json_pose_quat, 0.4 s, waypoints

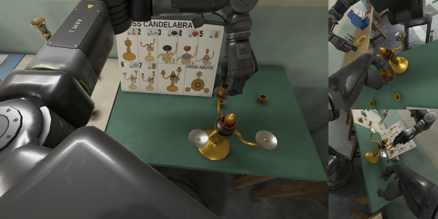R 353 -259 223, 0 0 -100, 21 98 0, 34, tips 14 23 124, 24 71 125, 7 71 125, -10 40 66, -21 39 59. L 433 78 218, 1 1 -100, 67 74 1, 20, tips 15 -30 124, 24 -66 125, 6 -64 125, -10 -43 56, -22 -42 51. Base. Head 35 57. Camera 69 39 609, 41 32 -85, 58 -82 -2
{"right": {"position": [0.353, -0.259, 0.223], "rotation": [0.000, -0.106, -0.994, -0.002], "gripper": 0.034, "thumb": [0.014, 0.023, 0.124], "index": [0.024, 0.071, 0.125], "middle": [0.007, 0.071, 0.125], "ring": [-0.010, 0.040, 0.066], "little": [-0.021, 0.039, 0.059]}, "left": {"position": [0.433, 0.078, 0.218], "rotation": [0.004, 0.359, 0.933, 0.006], "gripper": 0.020, "thumb": [0.015, -0.030, 0.124], "index": [0.024, -0.066, 0.125], "middle": [0.006, -0.064, 0.125], "ring": [-0.010, -0.043, 0.056], "little": [-0.022, -0.042, 0.051]}, "base": [0.000, 0.000, 0.000], "head": [0.616, 0.988]}

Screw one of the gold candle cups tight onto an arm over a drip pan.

{"right": {"position": [0.353, -0.258, 0.222], "thumb": [0.015, 0.023, 0.124], "index": [0.023, 0.072, 0.125]}, "left": {"position": [0.431, 0.076, 0.217], "rotation": [-0.001, 0.731, 0.682, 0.005], "gripper": 0.005, "thumb": [0.016, -0.041, 0.121], "index": [0.022, -0.057, 0.122], "middle": [0.006, -0.059, 0.123], "ring": [-0.010, -0.043, 0.055], "little": [-0.022, -0.042, 0.050]}}
